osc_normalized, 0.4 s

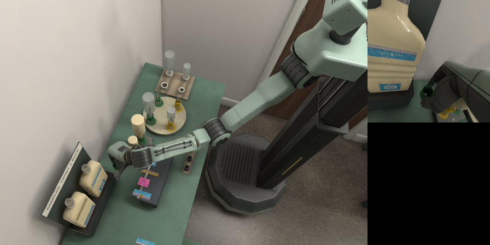R 711 421 144, 11 16 -98, 82 -57 0, 16, tips 20 32 149, 20 80 150, 8 54 76, -14 50 68. Base. Camera 375 775 1361, 7 -46 -88, -97 -25 5

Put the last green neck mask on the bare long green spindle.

[0.058, -0.252, 0.313, 0.002, -0.005, 0.014, 1.00, 0.000, 0.000, 0.000, 0.000, 0.000, 0.000, 0.000, 0.000, 0.000, 0.000, 0.006, -0.002, 0.000, 0.000, 0.000]
